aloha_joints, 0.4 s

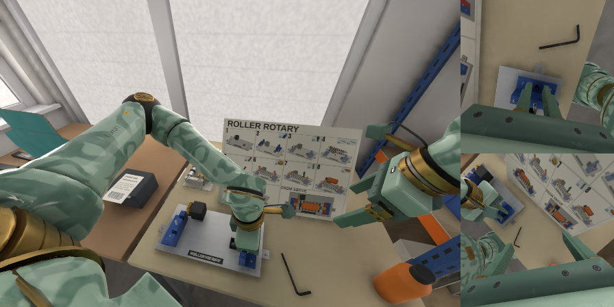R joints 84 31 -59 113 -133 117 -40, 447 -58 223, 9 35 -93, 98 -21 1, 98. L joints 101 36 -112 132 -129 76 7, 342 94 53, 6 -16 -98, -95 -33 0, 22. Torso joints 316. Base. Head 32 39. Camera 148 46 513, 66 42 -63, 53 -85 0
[1.759, 0.629, -1.958, 2.312, -2.254, 1.331, 0.126, 0.20, 1.461, 0.532, -1.027, 1.964, -2.316, 2.040, -0.690, 0.89, 0.316, 0.000, 0.000, 0.000, 0.562, 0.676]

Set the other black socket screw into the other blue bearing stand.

[1.908, 0.889, -1.924, 2.388, -2.083, 1.378, -0.103, 0.20, 1.461, 0.531, -1.028, 1.964, -2.316, 2.040, -0.690, 0.89, 0.316, 0.000, 0.000, 0.000, 0.562, 0.675]
